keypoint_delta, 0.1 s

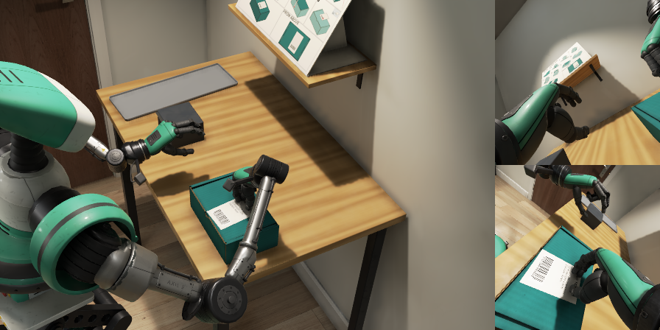R 13 1160 1164, -1 100 0, -45 -1 89, 21, tips 12 28 124, 24 64 125, 6 64 125, -10 40 66, -21 39 60. L -127 1113 1352, 79 47 39, -42 88 -21, 50, tips 15 -14 125, 24 -79 125, 7 -79 125, -10 -40 66, -22 -39 60. Base. Camera 1255, 1 66 75, 100 -2 0

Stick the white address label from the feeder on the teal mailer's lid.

R503490498501501496497501504t497498500i500500500m500503501r500500500l500500500 L501501501502495500499503499t500500500i500500500m500501500r500500499l500500499
